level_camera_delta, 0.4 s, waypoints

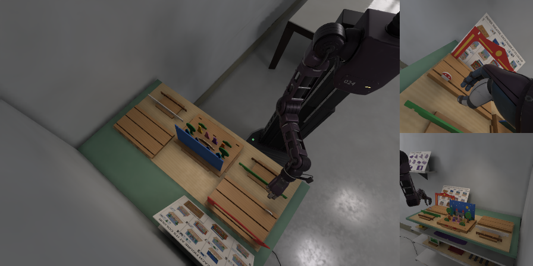R 332 985 161, -8 99 -6, -66 -10 -74, 17, tips 12 24 104, 20 54 106, 5 54 105, -9 34 55, -18 33 49. Base. Camera 1953, 0 90 43, 100 0 0

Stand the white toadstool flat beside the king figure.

R492533421504495494499t500500500i500500500m500500500r500500500l500500500 B500500500
